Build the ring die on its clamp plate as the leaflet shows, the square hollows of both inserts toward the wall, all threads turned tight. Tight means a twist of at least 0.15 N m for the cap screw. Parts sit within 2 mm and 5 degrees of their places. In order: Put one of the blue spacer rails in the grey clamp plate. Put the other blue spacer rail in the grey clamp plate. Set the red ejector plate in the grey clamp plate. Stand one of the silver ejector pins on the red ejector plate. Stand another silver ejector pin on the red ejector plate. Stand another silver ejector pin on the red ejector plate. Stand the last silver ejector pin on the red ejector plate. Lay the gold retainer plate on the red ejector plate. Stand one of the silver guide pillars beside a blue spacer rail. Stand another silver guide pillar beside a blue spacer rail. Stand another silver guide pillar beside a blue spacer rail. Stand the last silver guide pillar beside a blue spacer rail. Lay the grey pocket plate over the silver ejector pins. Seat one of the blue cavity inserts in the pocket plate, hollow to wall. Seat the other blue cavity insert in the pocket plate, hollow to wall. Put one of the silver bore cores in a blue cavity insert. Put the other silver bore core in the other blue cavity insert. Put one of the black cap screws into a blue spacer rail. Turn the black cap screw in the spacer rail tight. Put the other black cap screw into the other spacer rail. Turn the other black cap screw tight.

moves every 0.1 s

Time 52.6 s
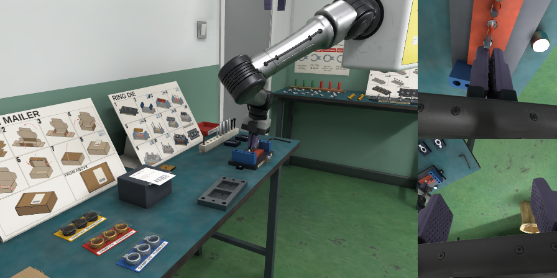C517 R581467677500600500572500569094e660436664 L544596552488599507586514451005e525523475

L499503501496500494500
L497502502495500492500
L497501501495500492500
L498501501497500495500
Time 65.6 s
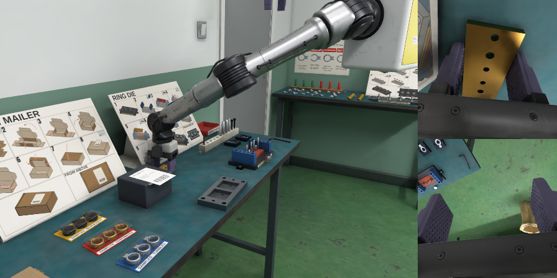C517 R581467677500600500572500569094e660436664 L462612525500600500592500461050e521523488

L500500500500500501490
L500500500500500500490
L500500500500500500490
hold
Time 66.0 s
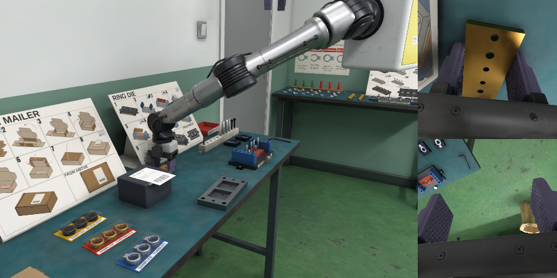C517 R581467677500600500572500569094e660436664 L462612525500600500592500461050e521523487

hold
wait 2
L500493500
L503486502
L514479506500501500500e497481480
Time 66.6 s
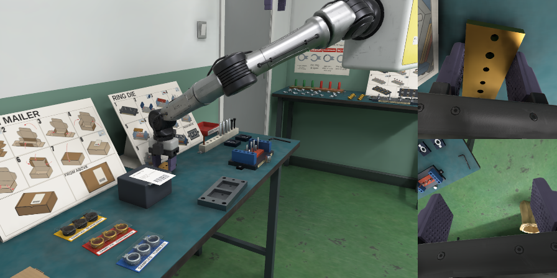C517 R581467677500600500572500569094e660436664 L464609525500600500592500461050e521521485

L529475512
L543478517500502500500
L550483520
L553487522500502499500
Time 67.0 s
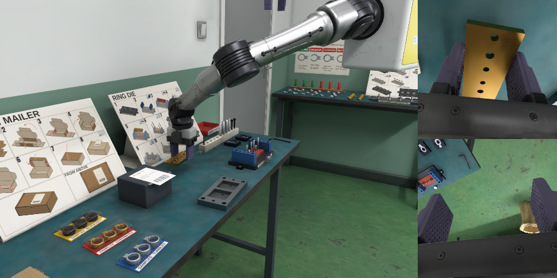C517 R581467677500600500572500569094e660436664 L481600532499600500591501459050e521513475

L552488522500503499500
L552488522
L553488522500502500500
L553489521499502500500
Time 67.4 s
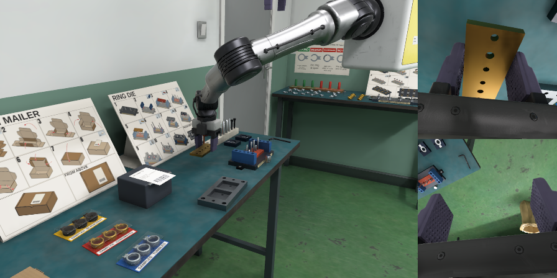C517 R581467677500600500572500569094e660436664 L500596540499600501590501456050e522512471

L553489521499503499500e498502506
L553489522
L552488522500502500500
L552489522500502500500
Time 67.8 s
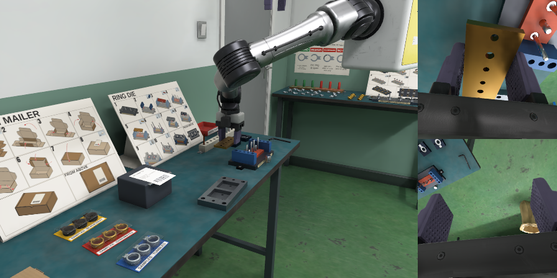C517 R581467677500600500572500569094e660436664 L522592549500600500589500453050e522513474

L552490522500503500500
L549492521
L545495519500502500500
L532501513
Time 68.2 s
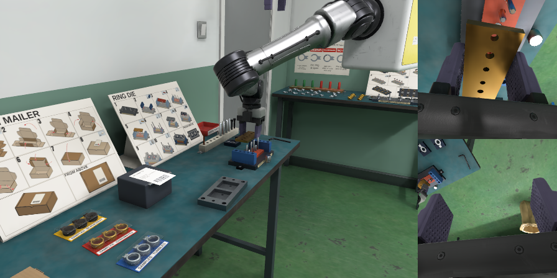C517 R581467677500600500572500569094e660436664 L545589558499600500587501450050e522520481

L519505507500501499500
L507504502
hold
hold
hold
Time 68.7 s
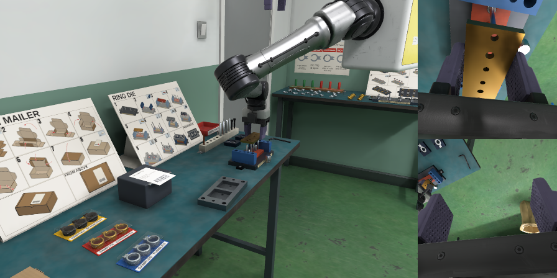C517 R581467677500600500572500569094e660436664 L548590559500600500587500450050e523523484

hold
L499499500
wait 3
L499502500
L499505500
L500508500
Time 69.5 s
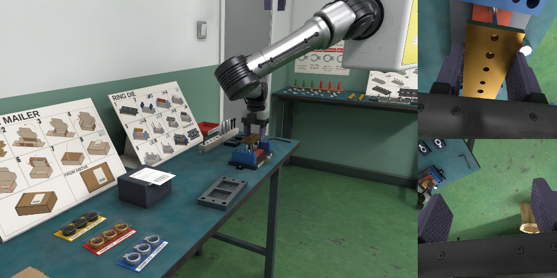C517 R581467677500600500572500569094e660436664 L547591559500600500587500450050e523524484

L500511500
L500515500
L500518500
L500520500
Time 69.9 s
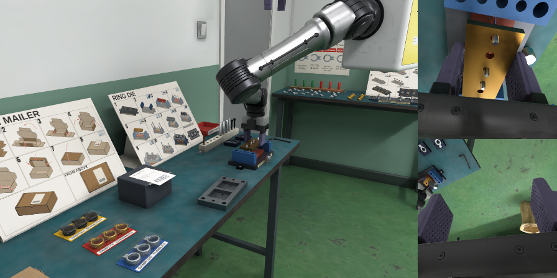C517 R581467677500600500572500569094e660436664 L547598559500600500587500450050e524527485

L500520500
L500515500e502505505
L500509500e500502504
L499504500
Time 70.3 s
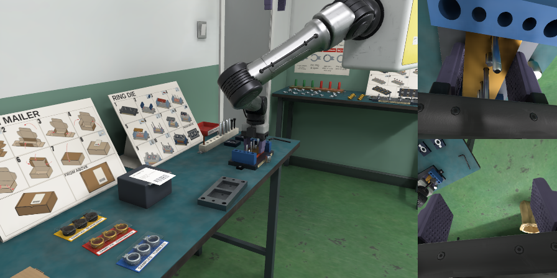C517 R581467677500600500572500569094e660436664 L547605559500600500587500450050e525529486

hold
hold
L500500500500500501510
L500500500500500501509
hold
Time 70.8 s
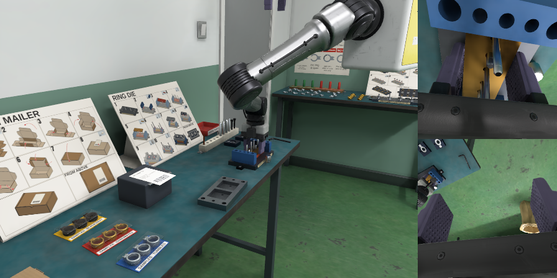C517 R581467677500600500572500569094e660436664 L547605559500600500587500450050e525529486

hold
hold
hold
L500497500
L500490500
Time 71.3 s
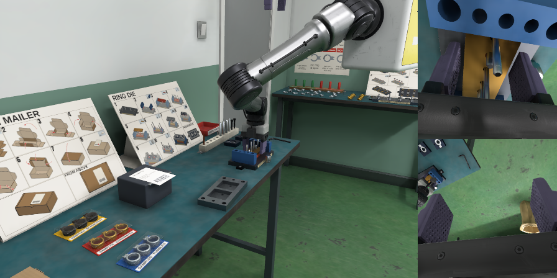C517 R581467677500600500572500569094e660436664 L547605559500600500587500450059e525529486

L499477501
L498463503
L492457512500500500467
L483461526
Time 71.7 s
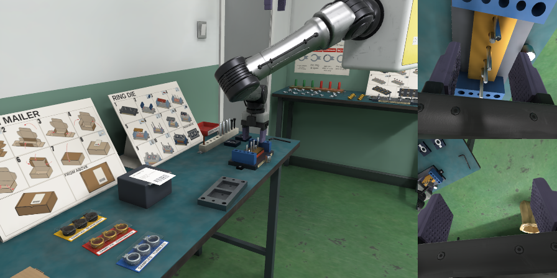C517 R581467677500600500572500569094e660436664 L547594560499600500587501450059e522524486

L476472540
L471485548
L470494550
L469498549e498500544
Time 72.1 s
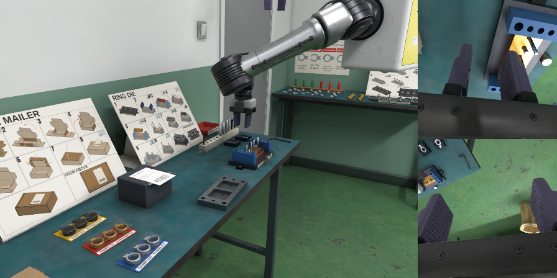C517 R581467677500600500572500569094e660436664 L535584579500600500587500450030e520524500

L469498550500500500500
L468499551
L470501549
L472504546
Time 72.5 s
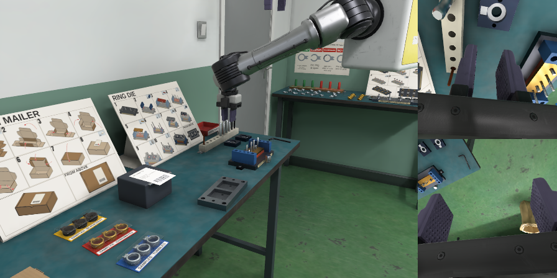C517 R581467677500600500572500569094e660436664 L522584600500600499587499450026e521524519

L477507536
L485509523
L493509511
L497505503
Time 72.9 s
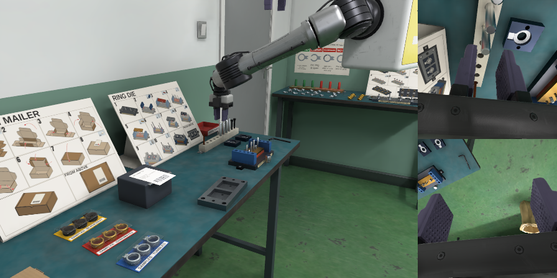C517 R581467677500600500572500569094e660436664 L516586611500600500587500450026e524524531

hold
hold
hold
hold
hold
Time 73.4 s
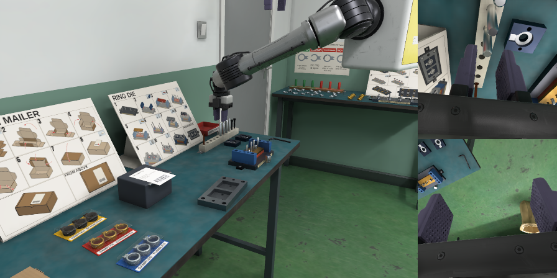C517 R581467677500600500572500569094e660436664 L515587611500600500587500450026e524524531

L501501500
hold
hold
hold
L500504500
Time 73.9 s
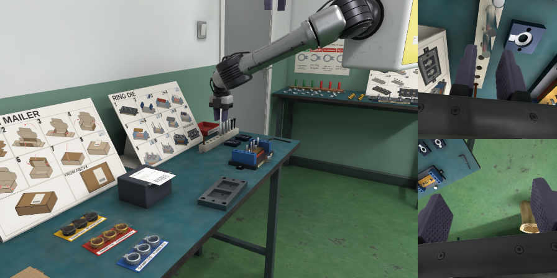C517 R581467677500600500572500569094e660436664 L515587611500600500587500450026e524525531

L499509500
L500518500
L500523500
L500520499
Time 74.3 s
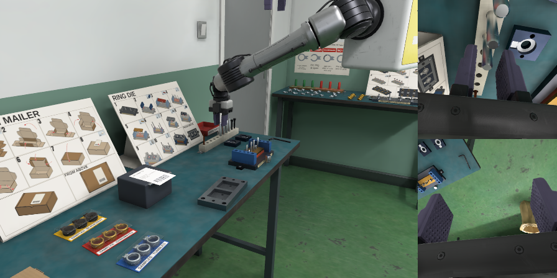C517 R581467677500600500572500569094e660436664 L515594611500600500587500450026e526527533

L500513500
L499507500
hold
hold
